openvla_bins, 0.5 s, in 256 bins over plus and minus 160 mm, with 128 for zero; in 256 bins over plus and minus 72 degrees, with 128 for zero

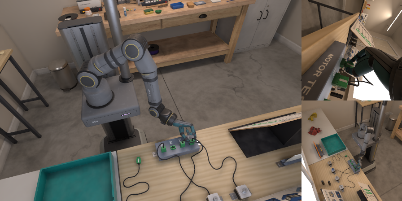R 188 186 797, 30 93 -23, 95 -32 -3, 6, tips 11 29 104, 13 56 105, 5 38 52. Base. Camera 783, -7 -68 -73

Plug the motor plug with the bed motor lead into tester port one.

128 127 130 128 128 128 0 128 128 128 128 128 128 128 128 128 128 128 128
